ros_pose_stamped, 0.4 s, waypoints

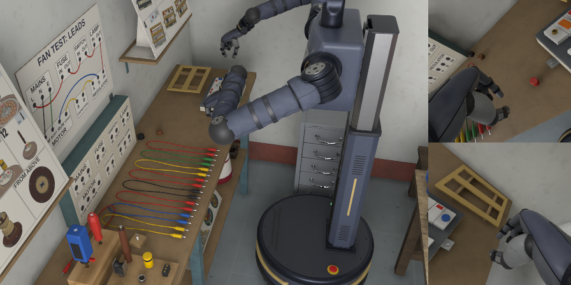R 464 -447 912, 1 0 -100, 100 -7 0, 12, tips 15 28 125, 15 66 125, 6 44 74, -10 40 66, -21 39 60. L 439 9 881, -11 6 -99, -99 7 11, 9, tips 15 -29 124, 15 -63 126, 6 -43 74, -10 -41 65, -21 -39 59. Base. Camera 137 1464 1947, 17 -76 -63, -98 -19 -3
right_pose: {position: {x: 0.4642, y: -0.4472, z: 0.9116}, orientation: {x: 0.731, y: 0.682, z: 0.002, w: 0.001}}
right_gripper: {position: 0.0120}
right_thumb: {thumb_x: 0.0153, thumb_y: 0.0277, thumb_z: 0.1245}
right_index: {index_x: 0.0151, index_y: 0.0658, index_z: 0.1252}
right_middle: {middle_x: 0.0061, middle_y: 0.0436, middle_z: 0.0741}
right_ring: {ring_x: -0.0100, ring_y: 0.0402, ring_z: 0.0657}
right_little: {little_x: -0.0213, little_y: 0.0392, little_z: 0.0597}
left_pose: {position: {x: 0.4385, y: 0.0086, z: 0.8814}, orientation: {x: 0.680, y: -0.731, z: -0.057, w: 0.019}}
left_gripper: {position: 0.0089}
left_thumb: {thumb_x: 0.0151, thumb_y: -0.0292, thumb_z: 0.1244}
left_index: {index_x: 0.0154, index_y: -0.0630, index_z: 0.1257}
left_middle: {middle_x: 0.0062, middle_y: -0.0433, middle_z: 0.0739}
left_ring: {ring_x: -0.0096, ring_y: -0.0407, ring_z: 0.0654}
left_little: {little_x: -0.0212, little_y: -0.0387, little_z: 0.0594}
base: {forward: 0.0000, left: 0.0000, turn_left: 0.000}

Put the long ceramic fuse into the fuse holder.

right_pose: {position: {x: 0.4644, y: -0.4473, z: 0.9116}, orientation: {x: 0.731, y: 0.682, z: 0.002, w: 0.002}}
right_thumb: {thumb_x: 0.0152, thumb_y: 0.0278, thumb_z: 0.1245}
right_index: {index_x: 0.0147, index_y: 0.0657, index_z: 0.1250}
right_middle: {middle_x: 0.0061, middle_y: 0.0434, middle_z: 0.0747}
right_little: {little_x: -0.0215, little_y: 0.0393, little_z: 0.0595}
left_pose: {position: {x: 0.4695, y: 0.1298, z: 0.8808}, orientation: {x: 0.680, y: -0.730, z: -0.063, w: -0.006}}
left_gripper: {position: 0.0018}
left_thumb: {thumb_x: 0.0152, thumb_y: -0.0359, thumb_z: 0.1226}
left_index: {index_x: 0.0160, index_y: -0.0570, index_z: 0.1243}
left_middle: {middle_x: 0.0061, middle_y: -0.0439, middle_z: 0.0734}
left_ring: {ring_x: -0.0096, ring_y: -0.0406, ring_z: 0.0648}
left_little: {little_x: -0.0211, little_y: -0.0392, little_z: 0.0584}
